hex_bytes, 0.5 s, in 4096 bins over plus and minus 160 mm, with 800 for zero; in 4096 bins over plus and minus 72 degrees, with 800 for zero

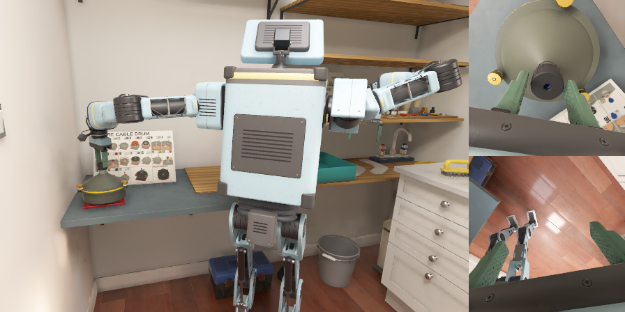R 598 242 1314, 0 100 0, 95 0 -31, 110. L -586 379 1263, 0 100 0, -77 0 64, 49. Base. Camera 1359, 1 25 97, 100 -3 0

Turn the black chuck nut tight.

8008008008008008000008008008008038028498EA800800800
